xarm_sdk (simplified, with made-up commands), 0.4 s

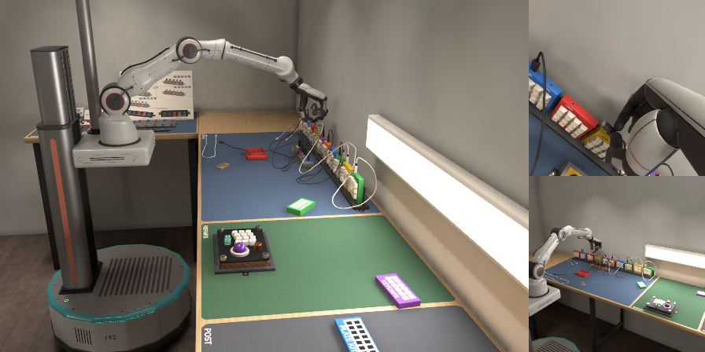R 911 104 138, 7 -8 -99, 99 10 6, 0, tips 25 54 155, 26 80 156, 9 62 99, -14 58 88, -31 56 80. Base. Camera 420 -1955 659, 12 93 -35, 99 -12 1
arm.set_servo_cartesian([910.6, 104.2, 137.8, 176.6, 5.1, 95.4])
arm.set_gripper_position(0)
arm.move_thumb(24.6, 53.6, 154.5)
arm.move_index(26.1, 80.0, 156.5)
arm.move_middle(9.0, 62.3, 98.5)
arm.move_ring(-13.9, 58.1, 87.7)
arm.move_little(-30.6, 56.3, 79.6)
base.move(0.0, 0.0, 0.0)

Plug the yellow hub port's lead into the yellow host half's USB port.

arm.set_servo_cartesian([898.4, 102.8, 148.8, 171.3, 13.5, 108.1])
arm.move_thumb(25.7, 61.0, 151.1)
arm.move_index(27.1, 73.4, 153.6)
arm.move_middle(9.2, 62.3, 94.5)
arm.move_ring(-13.9, 59.2, 84.1)
arm.move_little(-30.3, 58.2, 75.8)
base.move(0.0, -0.1, 0.0)
